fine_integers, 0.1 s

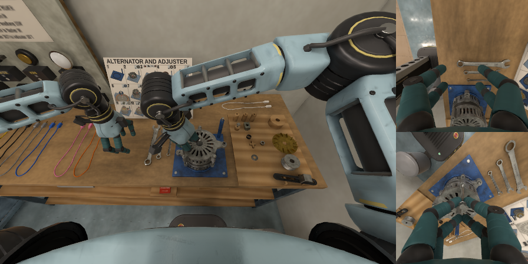R 361 42 189, 15 -14 -98, 61 79 -2, 1, tips 19 -8 131, 19 10 131, -19 6 130, -19 -6 130. L 379 260 164, 1 0 -100, 100 0 1, 55, tips 19 35 132, 19 -36 131, -19 -35 131, -19 35 131. Base. Head 0 54. Camera 126 2 577, 58 0 -81, 0 -100 0
36080,4233,18881,9450,27956,-1269,147,1864,-764,13059,1857,1003,13054,-1857,614,13026,-1857,-603,13041,37911,26003,16356,22227,22141,45,5483,1870,3548,13153,1857,-3555,13131,-1857,-3525,13107,-1857,3464,13113,0,0,0,15,9498

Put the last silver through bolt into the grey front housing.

36092,4243,18532,9451,27956,-1268,51,1864,-311,12866,1857,157,12693,-1857,2,12739,-1857,80,12756,37905,26007,16357,22233,22145,57,5459,1870,3608,13143,1857,-3548,13145,-1857,-3513,13134,-1857,3434,13124,-6,14,2,-1,9497
